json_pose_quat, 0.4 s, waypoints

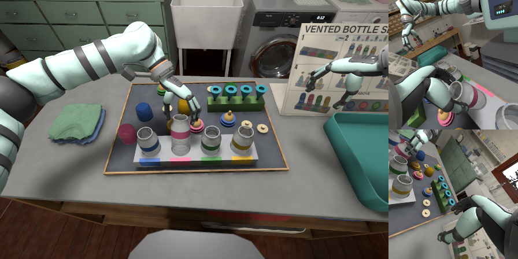R 470 -283 215, 0 0 -100, 82 57 0, 56, tips 13 5 104, 17 74 105, 3 74 106. L 444 63 140, -39 3 -92, 17 98 -5, 56, tips 13 -5 104, 18 -73 105, 3 -73 105. Base. Head 3 45. Camera 154 4 492, 59 4 -81, 6 -100 -1
{"right": {"position": [0.470, -0.283, 0.215], "rotation": [0.000, -0.463, -0.886, 0.000], "gripper": 0.056, "thumb": [0.013, 0.005, 0.104], "index": [0.017, 0.074, 0.105], "middle": [0.003, 0.074, 0.106]}, "left": {"position": [0.444, 0.063, 0.140], "rotation": [0.198, -0.090, -0.976, 0.005], "gripper": 0.056, "thumb": [0.013, -0.005, 0.104], "index": [0.018, -0.073, 0.105], "middle": [0.003, -0.073, 0.105]}, "base": [0.000, 0.000, 0.000], "head": [0.060, 0.785]}

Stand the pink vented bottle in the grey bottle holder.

{"right": {"index": [0.018, 0.073, 0.106], "middle": [0.003, 0.073, 0.106]}, "left": {"gripper": 0.029, "thumb": [0.013, -0.018, 0.104], "index": [0.018, -0.059, 0.105], "middle": [0.003, -0.060, 0.105]}}
